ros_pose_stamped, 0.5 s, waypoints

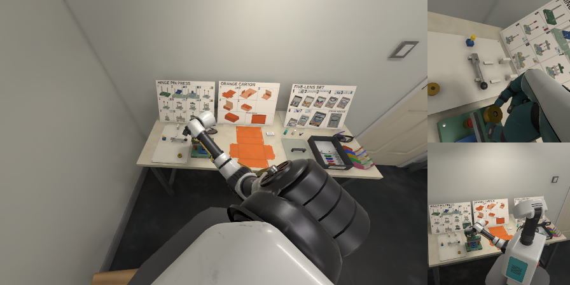R 539 -333 131, 0 0 -100, 100 -1 0, 14, tips 15 26 124, 15 67 125, 6 43 74, -10 40 66, -21 39 60. Base. Head -41 51. Camera 49 -55 763, 47 -41 -78, -66 -75 0
pose: {position: {x: 0.5392, y: -0.3328, z: 0.1308}, orientation: {x: 0.712, y: 0.703, z: -0.001, w: 0.002}}
gripper: {position: 0.0139}
thumb: {thumb_x: 0.0147, thumb_y: 0.0262, thumb_z: 0.1239}
index: {index_x: 0.0152, index_y: 0.0669, index_z: 0.1253}
middle: {middle_x: 0.0064, middle_y: 0.0434, middle_z: 0.0741}
ring: {ring_x: -0.0097, ring_y: 0.0401, ring_z: 0.0659}
little: {little_x: -0.0209, little_y: 0.0394, little_z: 0.0597}
base: {forward: 0.0000, left: 0.0000, turn_left: 0.000}
head: {pan: -0.723, tilt: 0.888}

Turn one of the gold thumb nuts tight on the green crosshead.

pose: {position: {x: 0.5400, y: -0.3332, z: 0.1310}, orientation: {x: 0.715, y: 0.699, z: 0.000, w: 0.001}}
gripper: {position: 0.0000}
thumb: {thumb_x: 0.0161, thumb_y: 0.0340, thumb_z: 0.1227}
index: {index_x: 0.0162, index_y: 0.0602, index_z: 0.1231}
middle: {middle_x: 0.0065, middle_y: 0.0435, middle_z: 0.0687}
ring: {ring_x: -0.0096, ring_y: 0.0400, ring_z: 0.0605}
little: {little_x: -0.0201, little_y: 0.0394, little_z: 0.0553}
base: {forward: -0.0001, left: 0.0001, turn_left: 0.000}
